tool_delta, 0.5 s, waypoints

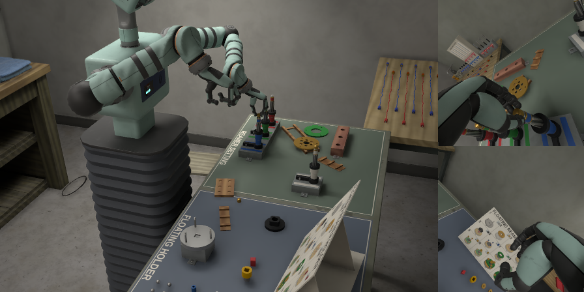R -8 560 1218, 0 100 0, 94 0 -35, 14, tips 14 21 91, 14 58 92, 5 36 62. L 131 869 1814, 0 100 -1, -99 0 -14, 9, tips 13 -27 105, 20 -49 106, 6 -50 105. Base. Camera 1952, -2 49 87, 100 3 0

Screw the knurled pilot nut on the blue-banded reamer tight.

R503497499500500500501t500499500i500500500m500500500 L497502501498499612491t501485495i499509497m499505497 B500500500
